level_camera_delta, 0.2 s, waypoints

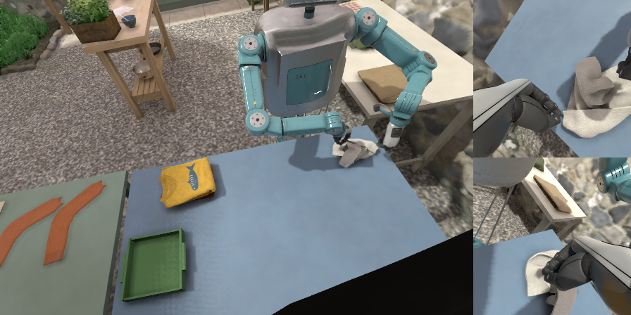R 366 861 695, 0 100 0, 87 0 49, 0, tips 13 44 123, 23 51 126, 3 50 126. L 531 846 662, 5 88 47, 10 -47 88, 0, tips 14 -44 123, 22 -53 126, 3 -50 125. Base. Camera 938, -10 80 60, 99 12 0

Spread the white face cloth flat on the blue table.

R502501501500500500552t500469501i500529501m500530500 L495493503513486499558t501536500i500471500m500469500 B500501500
